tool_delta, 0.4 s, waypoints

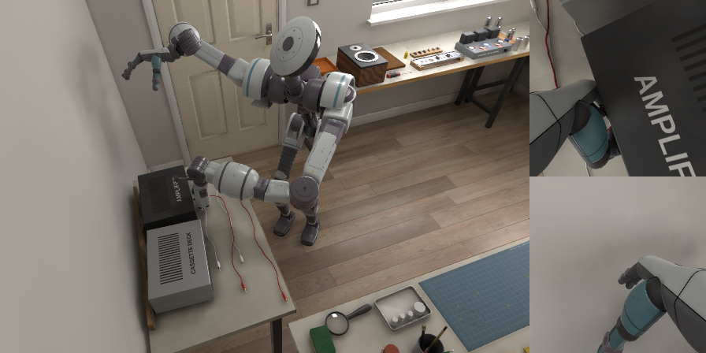R -534 723 1314, -42 65 -63, -89 -19 40, 119, tips 21 -14 152, 30 130 154, 6 130 155. L -367 1243 1127, -36 71 60, -36 -70 62, 0, tips 20 -46 132, 27 -69 135, 9 -56 78. Base. Camera 1277, -3 70 71, 100 4 0

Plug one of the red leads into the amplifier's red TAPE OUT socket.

R500501502500500500500 L496501500500498502500t507481490i505520486m500500500 B500500500
